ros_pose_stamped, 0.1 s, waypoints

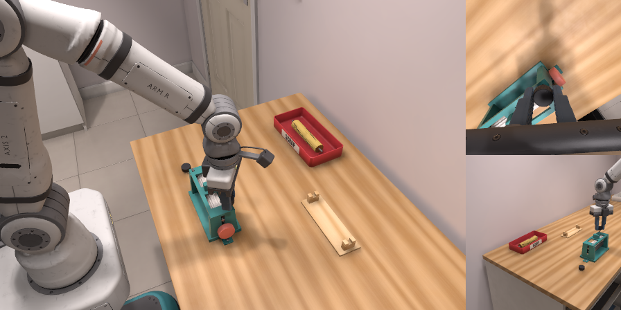R 435 -76 118, 0 0 -100, -60 -80 0, 26. Base. Camera 258 -594 750, 26 69 -68, 91 -41 -7
pose: {position: {x: 0.4348, y: -0.0765, z: 0.1182}, orientation: {x: -0.949, y: 0.316, z: 0.001, w: 0.001}}
gripper: {position: 0.0257}
base: {forward: 0.0000, left: 0.0000, turn_left: 0.000}

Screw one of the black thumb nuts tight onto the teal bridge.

pose: {position: {x: 0.4350, y: -0.0778, z: 0.1092}, orientation: {x: -0.948, y: 0.318, z: 0.000, w: 0.003}}
gripper: {position: 0.0012}
base: {forward: 0.0001, left: 0.0000, turn_left: 0.000}
